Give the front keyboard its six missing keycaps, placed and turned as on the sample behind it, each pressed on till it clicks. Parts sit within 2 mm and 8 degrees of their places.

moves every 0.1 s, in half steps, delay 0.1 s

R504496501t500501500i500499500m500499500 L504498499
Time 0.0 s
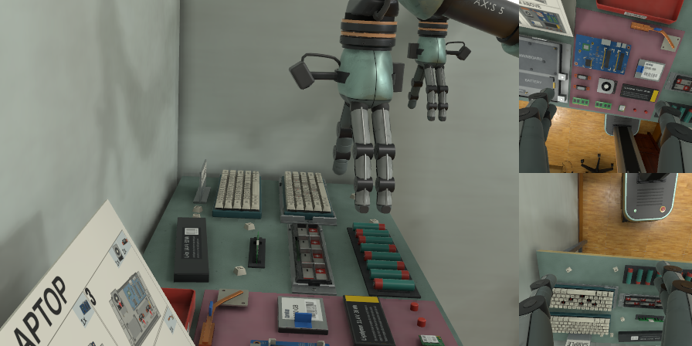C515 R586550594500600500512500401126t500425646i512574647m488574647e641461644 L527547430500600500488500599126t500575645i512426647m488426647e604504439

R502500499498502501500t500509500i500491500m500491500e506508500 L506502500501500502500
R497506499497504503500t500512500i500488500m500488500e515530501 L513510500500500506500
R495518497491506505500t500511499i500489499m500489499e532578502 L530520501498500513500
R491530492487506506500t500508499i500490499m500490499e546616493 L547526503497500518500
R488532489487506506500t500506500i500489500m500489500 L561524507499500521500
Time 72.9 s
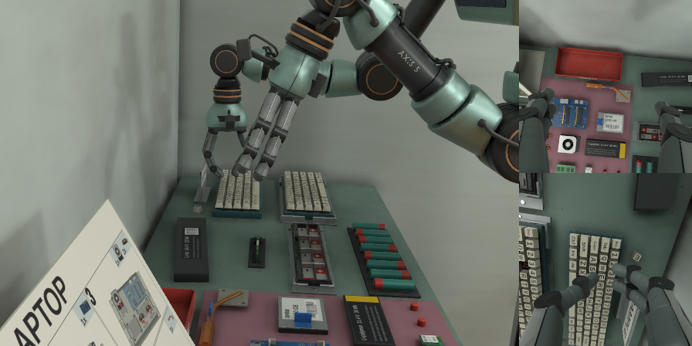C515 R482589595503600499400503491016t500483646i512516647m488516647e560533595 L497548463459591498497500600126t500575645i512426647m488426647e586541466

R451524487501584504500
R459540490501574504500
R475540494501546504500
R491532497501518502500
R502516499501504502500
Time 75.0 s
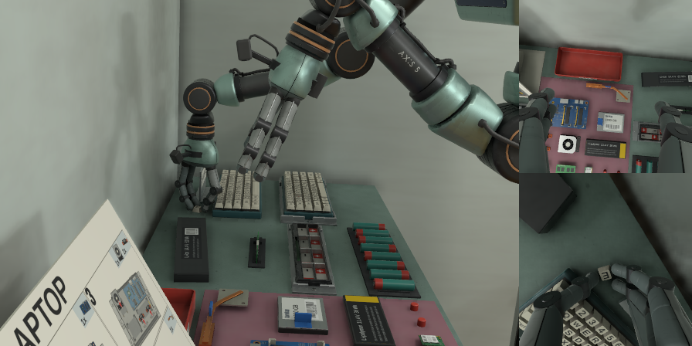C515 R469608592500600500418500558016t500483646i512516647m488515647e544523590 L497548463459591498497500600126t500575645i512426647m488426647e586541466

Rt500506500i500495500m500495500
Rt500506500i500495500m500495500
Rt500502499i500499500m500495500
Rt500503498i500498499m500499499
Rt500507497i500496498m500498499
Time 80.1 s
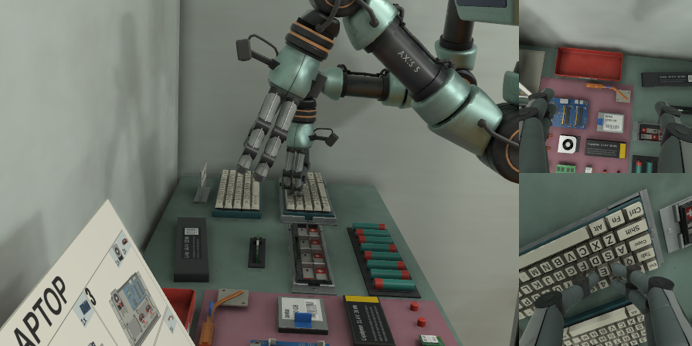C515 R523598601498600495464494407016t500483646i512516647m488515647e603537611 L497548463459591498497500600126t500575645i512426647m488426647e585541466

R501494483483500506500
R500502487489500504500
R501510496
R501516497
R502522499
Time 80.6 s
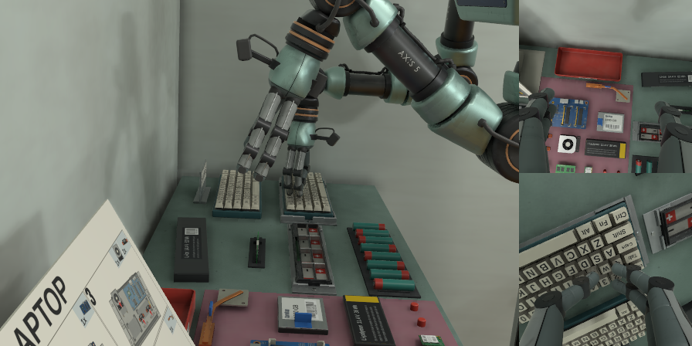C515 R522599599495599487465486407015t500484645i512516647m488516647e604536614 L497548463459591498497500600126t500575645i512426647m488426647e585541466

R502528499t500499500
R501532496t500498501
R500530494
R500524494t500495504
R500506494t500494505
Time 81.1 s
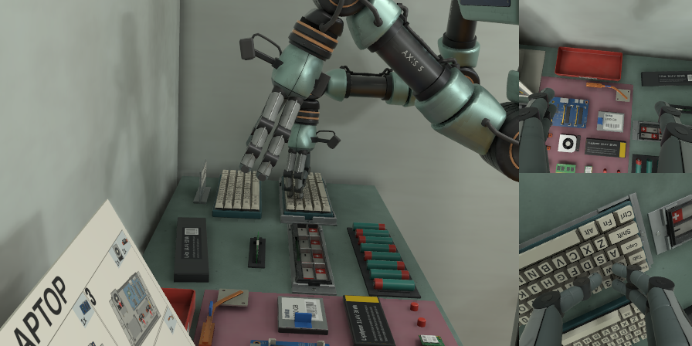C515 R523600600495599488465487407012t500487642i512516647m488516647e604536613 L498548463459591499497500600126t500575645i512426647m488426647e586541466

R500484494497500499500t500493505i500499499
R502472499501500497500t500494505
R504464505509500497500t500498502
R508472510515500495500t500502499
R510486511519500494500t500503498i500501501
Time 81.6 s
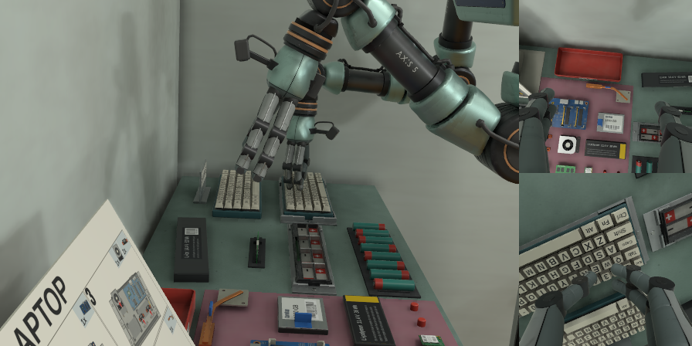C515 R522594600497600492465492407018t500480648i512515646m488516647e604537613 L497548463459591498497500600126t500575645i512426647m488426647e585541466

R506494506513500496500t500502498
hold
hold
hold
R504484499t500496500i500503500m500504500
